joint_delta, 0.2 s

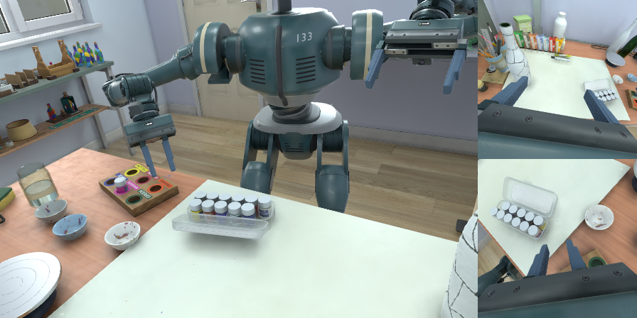R joints 35 70 -29 129 -104 71 12, 430 -237 102, 45 37 -81, 61 -79 -2, 34. L joints 4 99 25 134 -93 53 33, 433 265 300, 79 -30 -53, -38 -93 -3, 110. Torso joints 261. Base. Camera 1052 171 501, -83 -29 -48, -27 96 -11

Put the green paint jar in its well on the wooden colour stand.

R536409456512432513528500 L500499500500499500500500 B500500500
